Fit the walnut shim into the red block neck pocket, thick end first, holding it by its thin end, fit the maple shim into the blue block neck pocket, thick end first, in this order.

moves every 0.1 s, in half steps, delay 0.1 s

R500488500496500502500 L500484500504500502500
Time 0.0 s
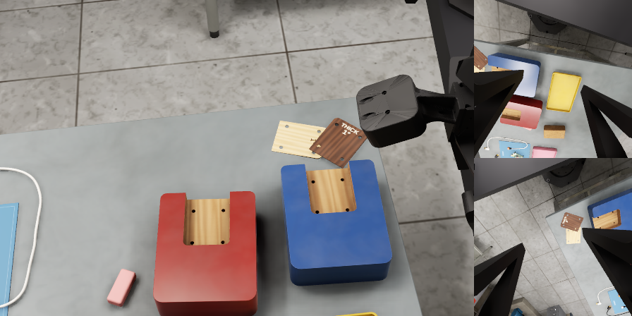C554 R541644416501600501501501400066 L547647341501600499500499400066

R494498496492484506500
R485512491489460513500
R471548478485440517500
R456588464485432519500
R443620453487434519500
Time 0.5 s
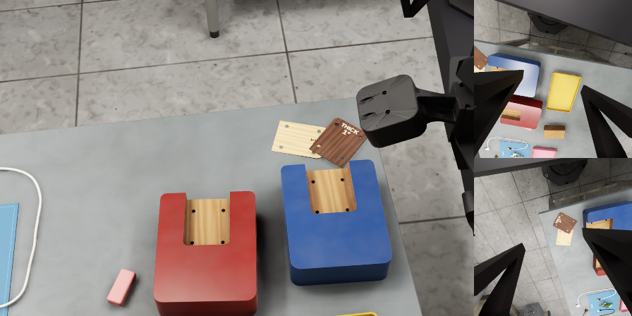C554 R538651412496600495529497404066 L547647341501600499500499400066

R435640448489438519500
R435650448491440521500
R437648447491440521500
R445638453491442523500
R454622459493444522500
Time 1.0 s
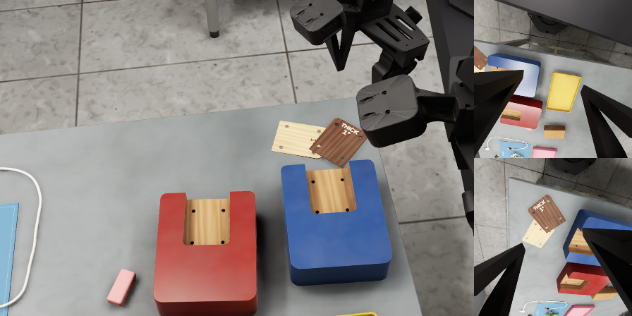C554 R526681402487598486569498427066 L547647341501600499500499400066

R464596468493454520500
R475570477495466514500
R483542487497480510500
R490520495
hold
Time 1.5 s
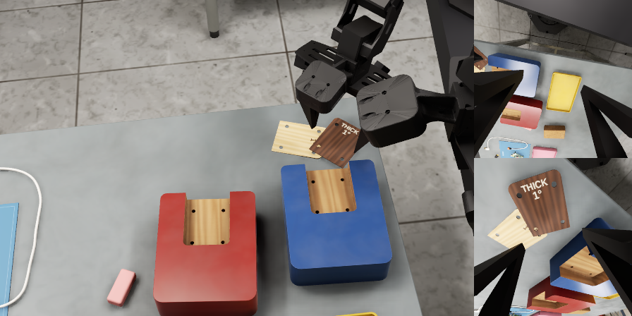C554 R521696398482596480584504446066 L547647341501600499500499400066

hold
R496498500
R492504500
R490512503
R488518505
R490520505498500500500
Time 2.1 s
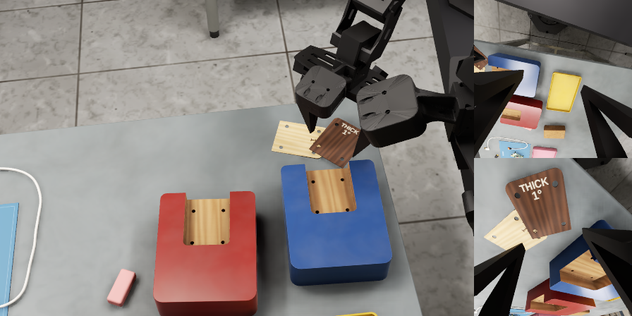C554 R521697398482596480584504446066 L547647341501600499500499400066

R492520502
R494520500
R500518504502500498500
R504518508504500498500
R505512510504500496500
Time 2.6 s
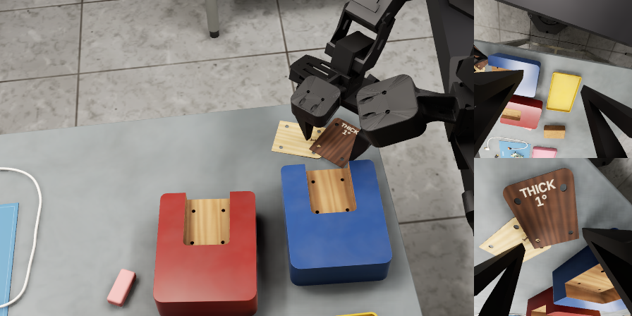C554 R520702398483597480584504446066 L547647341501600499500499400066

R505510510504500498483
hold
R505510510504498498500
hold
R502506508
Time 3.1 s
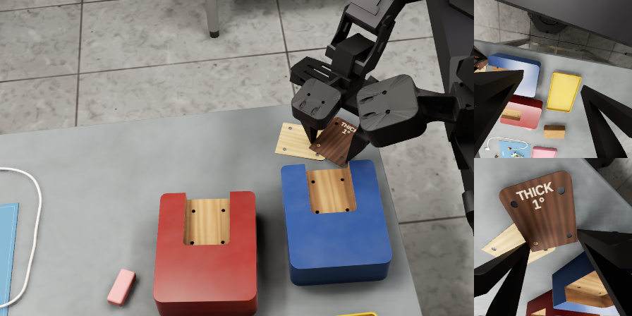C554 R520703398483597480584504446054 L547647341501600499500499400066

R492484498496500502492
R483460489492500508500
R483450489490500509500
R483446489
R485446491
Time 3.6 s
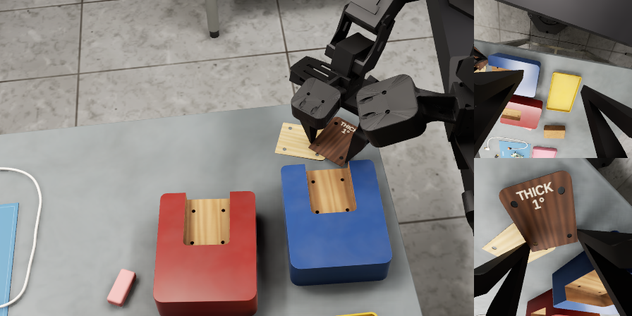C554 R520701398483596480584504447054 L547647341501600499500499400066

R487454491
R489460491494500506500
hold
hold
R484470493496526504500
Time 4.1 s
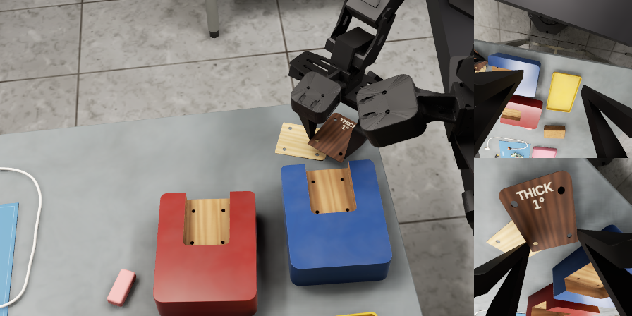C554 R520700398482596480584504447054 L547647341501600499500499400066

R478474495498552504500
R468474498498572504500
R462478500500576504500
R448478505500578504500
R436478510500580504500
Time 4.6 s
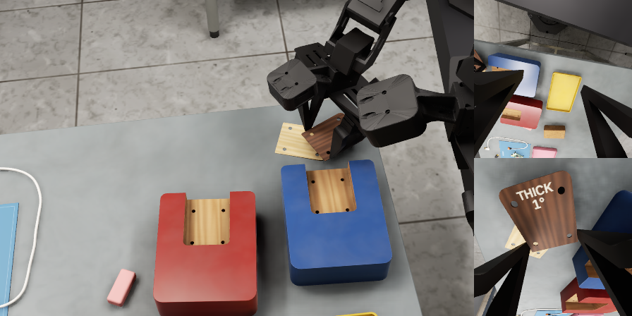C554 R515698400476596490551504414054 L547647341501600499500499400066

R429478512498580504500
R421480514498582504500
R417484517498582504500
R415486517498582502500
R417490517498580502500
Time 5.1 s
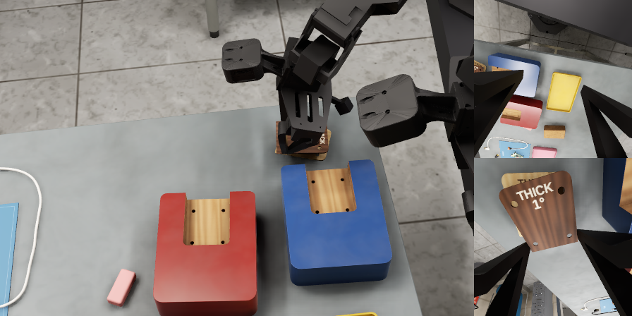C554 R503697402474596504500504400054 L547647341501600499500499400066

R421490516498582502500
R427492516498582504500
R435492514498582504500
R442494509498582504500
R450496507498578502500
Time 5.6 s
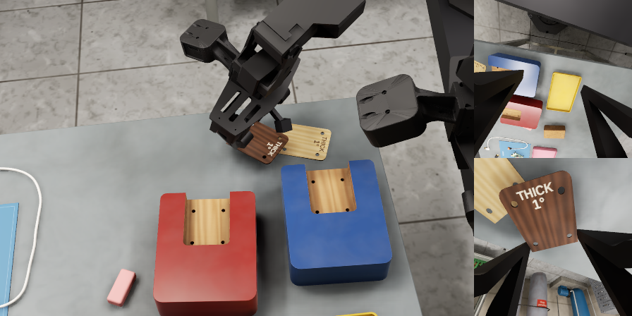C554 R489699406482596519440504420054 L547647341501600499500499400066

R462498506496566502500
R472500504496550502500
R484504501498530502500
R492510498
hold
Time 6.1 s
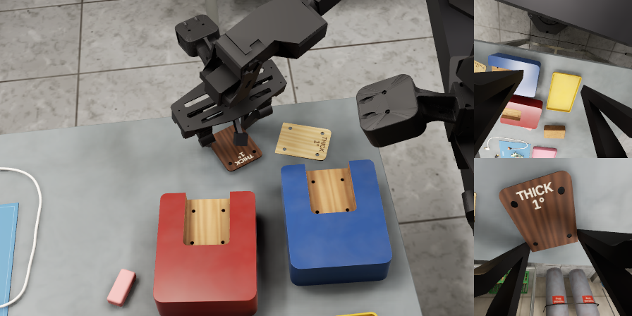C554 R484702407489596524417504445054 L547647341501600499500499400066

R496502496
hold
hold
R496502496498500502512
hold
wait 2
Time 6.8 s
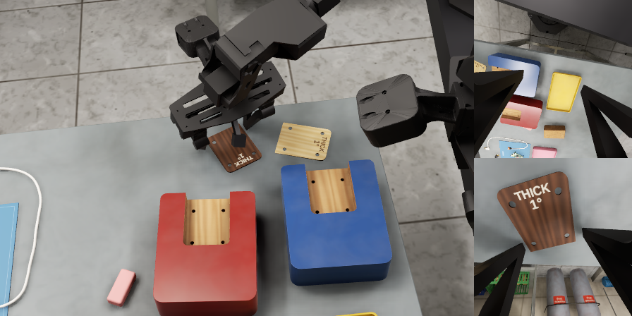C554 R484702407488596524417503445066 L547647341501600499500499400066

R498480498498502502500
R494440496496500506500
R492422494492486500500
R490424495486458493500
R488434495477434485500
R484442499473422481500
R486452501471420482500
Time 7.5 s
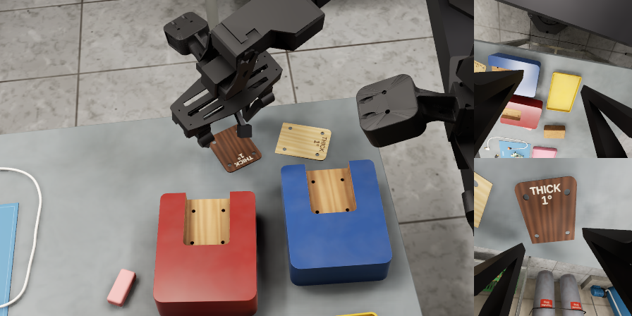C554 R485699406492598519430508429066 L547647341501600499500499400066

R490456499471418484500
R494454492467416488500
R495452490465416492500
R495452490464416494500
R496452494462418498500
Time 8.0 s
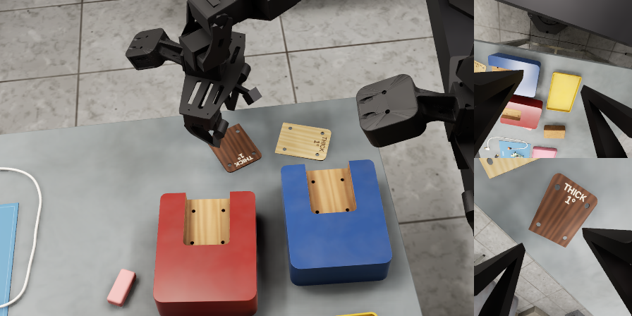C554 R484698406504600498491498400066 L547647341501600499500499400066

R498462496462418498500
R502478496460418498500
R504484496460418500500
R504484496458420502500
R502484496456422504500
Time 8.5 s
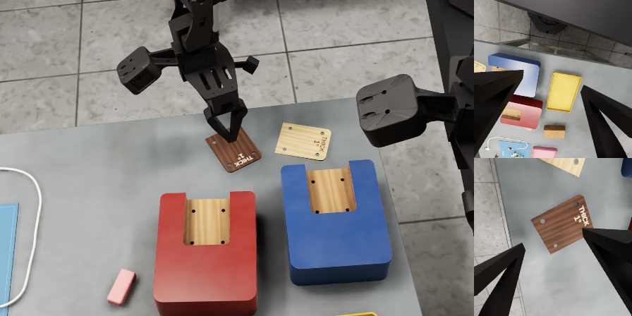C554 R485697406515596479549474417066 L547647341501600499500499400066

R502484496452422509500
R500484496451424513500
R498482496449426517500
R500484496449428517500
R500484498447428521500
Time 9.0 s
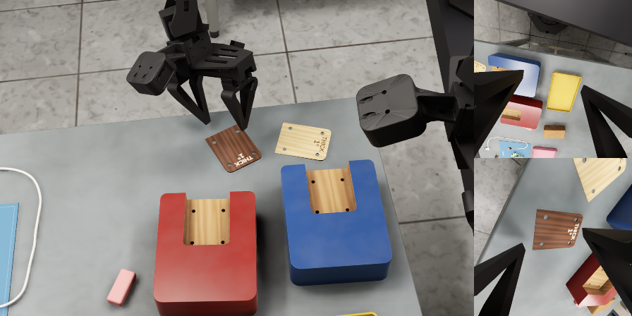C554 R485696405526588460586461469066 L547647341501600499500499400066

R500482498443430523500
R496476496442432529500
R494476496440436531500
R492474496438438536500
R492474496442446535500
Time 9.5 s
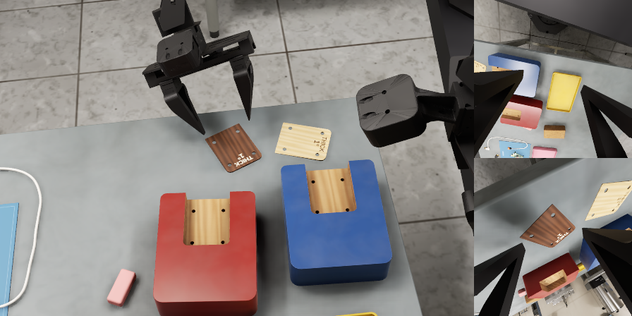C554 R486696405536575445593477529066 L547647341501600499500499400066

R492476496450456531500
R494478496463470522500
R494480496477484513500
R494480496
hold
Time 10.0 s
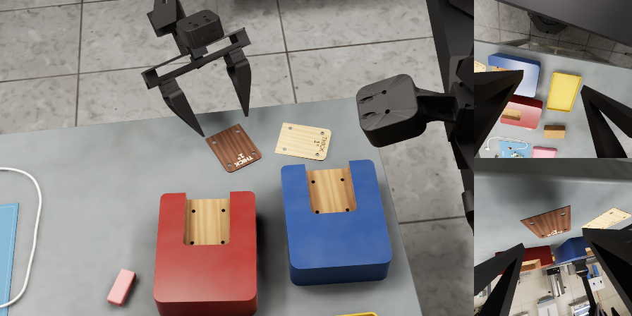C554 R485695405540565435584503555066 L547647341501600499500499400066

hold
R496496496
R498508492
R497518490496500502500
R499520490
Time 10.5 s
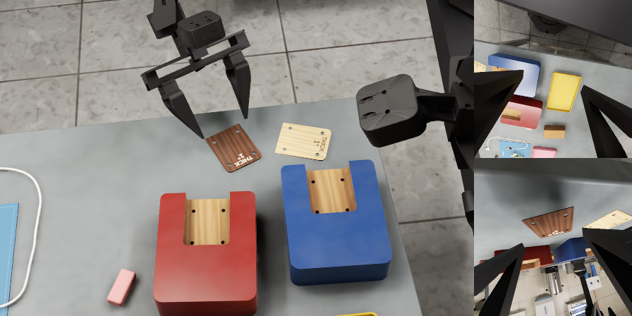C554 R485697404540564435583504555066 L547647341501600499500499400066

R499516488
R499512490
R502516494502498502500
R502520500506498502500
R504524502
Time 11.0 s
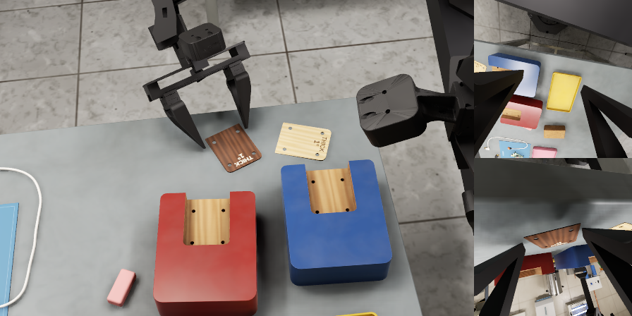C554 R485700404540564435583504555065 L547647341501600499500499400066

R504528504508498500486
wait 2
R506530502508498500500
R504522502
R500486494502498504496
R493450488496498508500
R493438488495498510500
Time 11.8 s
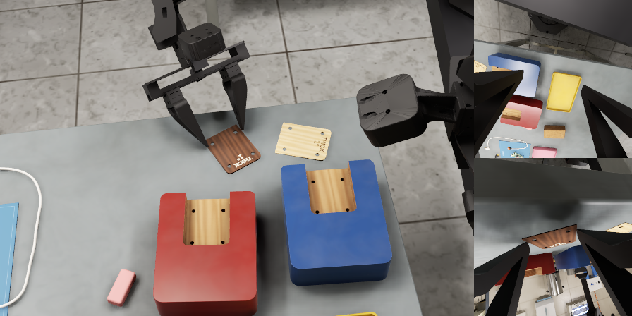C554 R485700404540565435583504555054 L547647341501600499500499400066

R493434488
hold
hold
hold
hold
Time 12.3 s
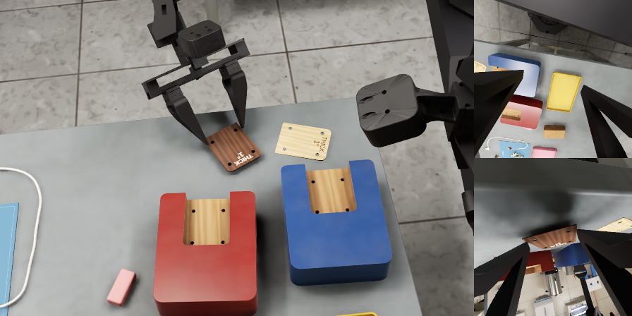C554 R485699404540565435583504556054 L547647341501600499500499400066

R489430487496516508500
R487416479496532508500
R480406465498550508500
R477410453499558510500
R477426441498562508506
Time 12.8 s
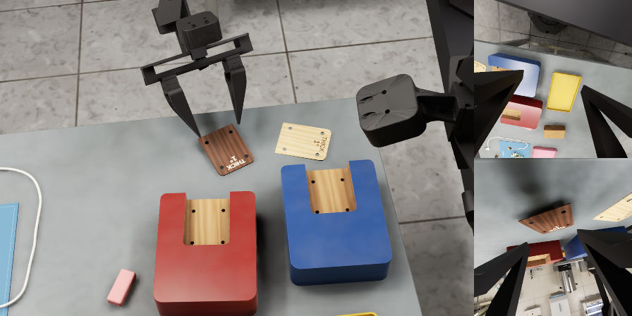C554 R483692401525566429593503536055 L547647341501600499500499400066

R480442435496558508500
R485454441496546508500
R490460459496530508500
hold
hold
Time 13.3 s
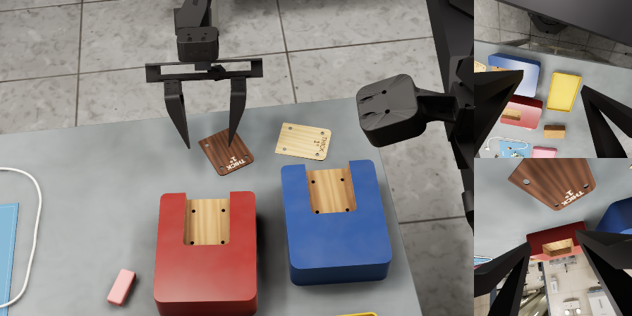C554 R481691391504568426600503508051 L547647341501600499500499400066

hold
R496474496496500504500
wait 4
R496474498496496504515
R496476508498482504500
R495478522496464504500
R498484542496450504500
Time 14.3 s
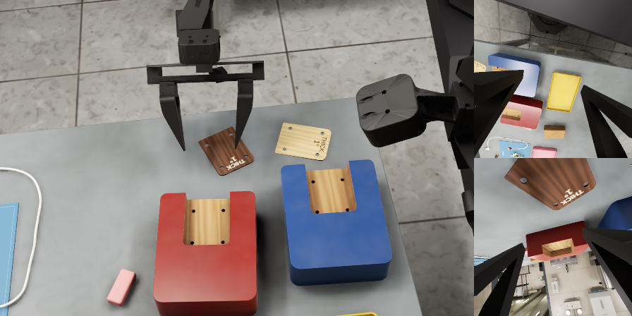C554 R481691391505567426599503510066 L547647341501600499500499400066

R501488556492446502500
R501490558488448501500
R503494550486452499500
R504498534486460499500
R503498520488472501500
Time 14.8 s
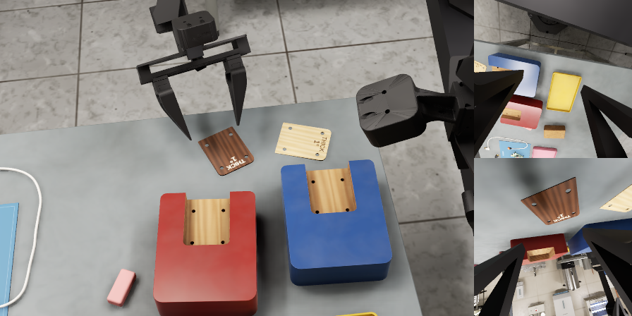C554 R482692401533563430589504546066 L547647341501600499500499400066

hold
R498486500494492502500
hold
hold
R496492494
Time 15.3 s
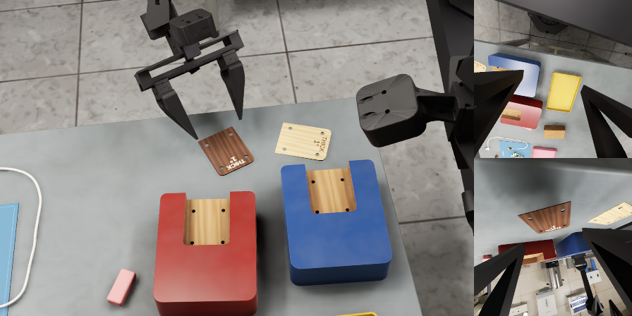C554 R483694403541561432584504554066 L547647341501600499500499400066

R497504490
R499512490498500502500
R499516488
R501516490498500500500
R502516492
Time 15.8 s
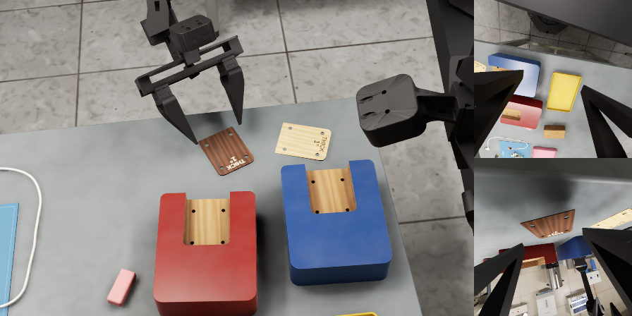C554 R483698403541561432584504554066 L547647341501600499500499400066

R502518498502500500500
R502522502504500500500
R502522504506500500500
R504524504508500500500
R504526504508500500486
hold
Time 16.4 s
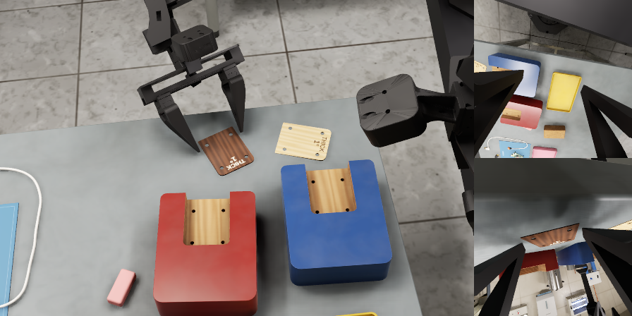C554 R483700402541561432584504555066 L547647341501600499500499400066

R504526504
R506526504508500498496
R502502502504500502500
R498462496496500506500
R496440492494500508500
R494432492
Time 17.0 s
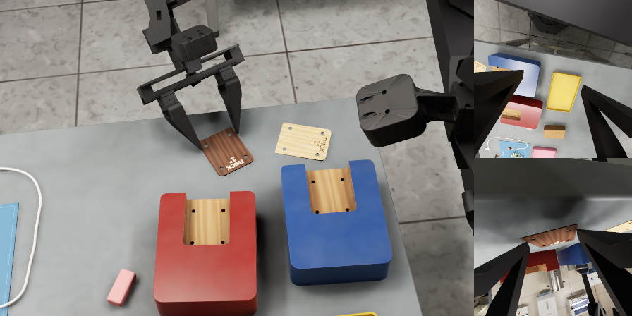C554 R483700402541561432584504554054 L547647341501600499500499400066

R494428492
hold
hold
hold
hold
R491430488495510510500
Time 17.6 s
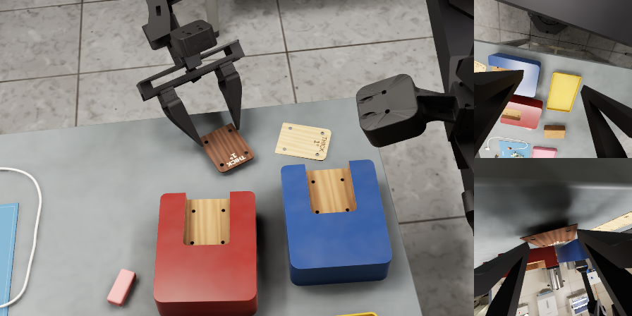C554 R483698402541561432584503554054 L547647341501600499500499400066

R491416484497522510500
R489408477497536510500
R488412469499542510500
R488422459498544508500
R487432453498542508500
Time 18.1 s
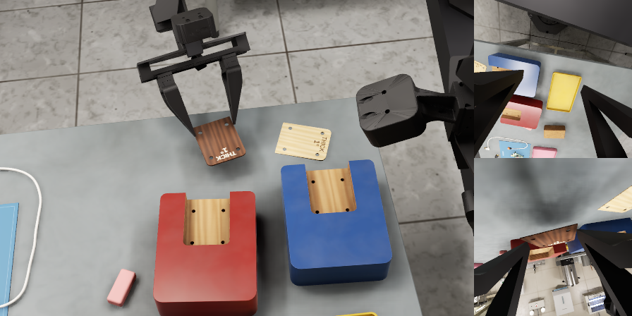C554 R482691399525563426594504534054 L547647341501600499500499400066

R489444449496542508500
R489454449496540508500
R491460454496534508500
R494462460496526508500
hold
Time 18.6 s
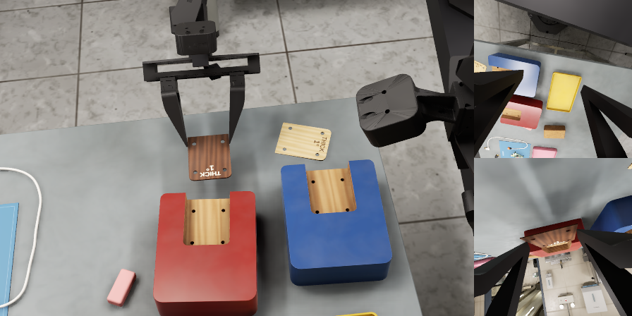C554 R480690391505564423599504510054 L547647341501600499500499400066

R495456484
hold
hold
R493470490496502504500
R491484486496504502500
R493488478498504502500
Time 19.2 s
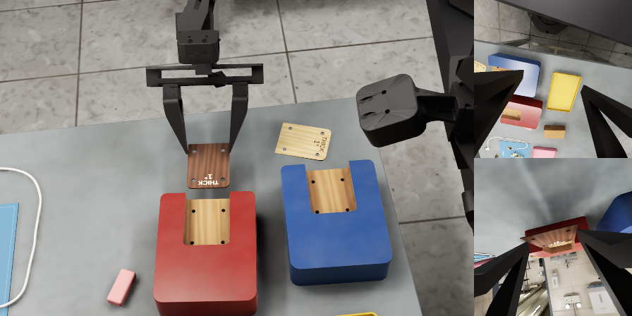C554 R480691390503564423600504507054 L547647341501600499500499400066

R494490470498502504500
R496486460
R495482454
R495482450
R493480452
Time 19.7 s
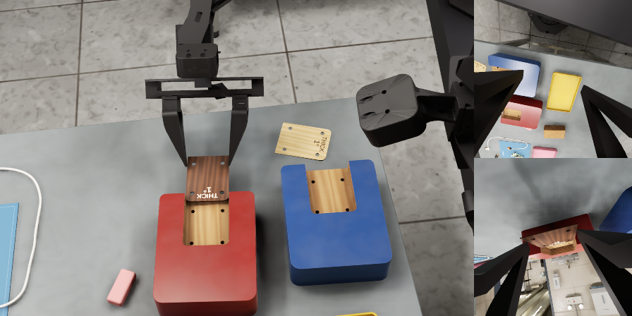C554 R480692384502565424600503506054 L547647341501600499500499400066

R494482456
R494484464
R494484472
R493484478
R493484484
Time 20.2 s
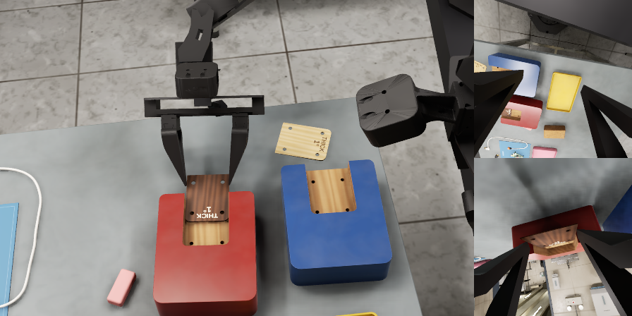C554 R480693378503565424600503506054 L547647341501600499500499400066

R493482488
hold
hold
R494478492498500504511
hold
hold
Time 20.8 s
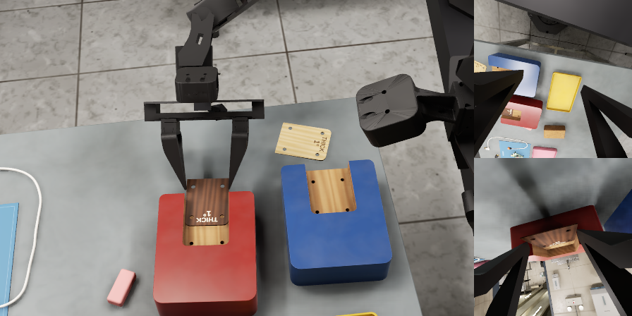C554 R480693377502565424600503506065 L547647341501600499500499400066

hold
R496476496496500504500
R495464510496504502500
R494452528494512496500
R490450541493528478500
R484440545492550460500
